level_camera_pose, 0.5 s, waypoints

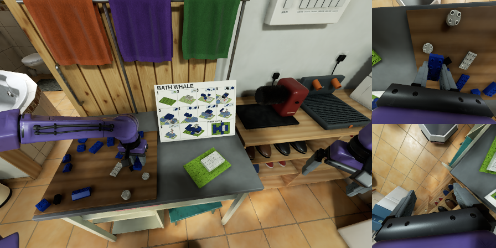R 398 402 189, 0 100 0, -82 0 57, 94. L -199 550 339, -1 100 0, -99 -1 10, 30. Base. Camera 639, 0 70 71, 100 0 0
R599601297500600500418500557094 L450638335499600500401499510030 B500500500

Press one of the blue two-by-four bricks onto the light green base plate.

L500637334500600500428500569000
